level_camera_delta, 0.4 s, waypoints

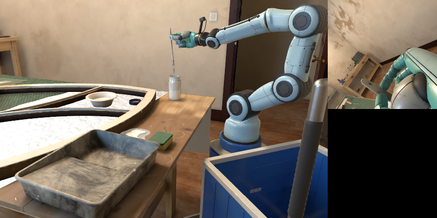R 29 132 1491, -99 10 8, 8 0 100, 2, tips 20 40 127, 22 67 129, 8 53 75, -12 51 67, -26 50 60. Camera 1251, 0 34 94, 100 0 0

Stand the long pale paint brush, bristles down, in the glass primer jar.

R506525493497500500498t502510496i502490494m500500500r500500500l501499500
